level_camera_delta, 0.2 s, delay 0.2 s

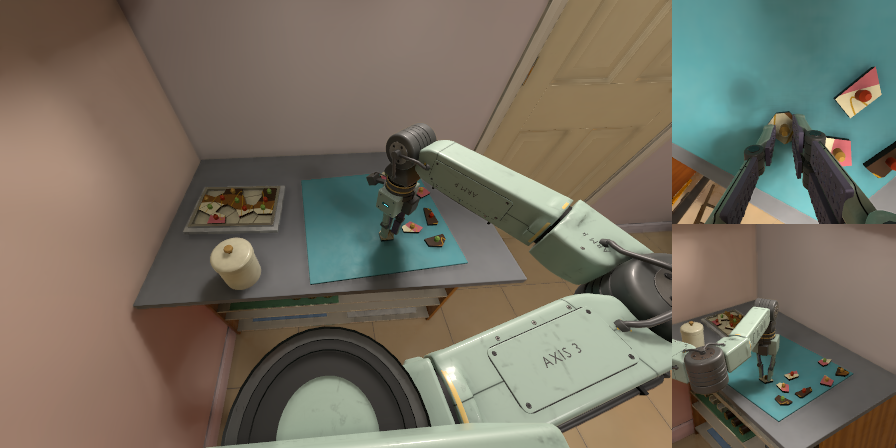R 138 501 396, 0 100 0, 72 0 69, 19. Base. Camera 541, 0 77 64, 100 0 0

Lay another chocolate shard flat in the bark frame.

R500504500500500500500 B500500500
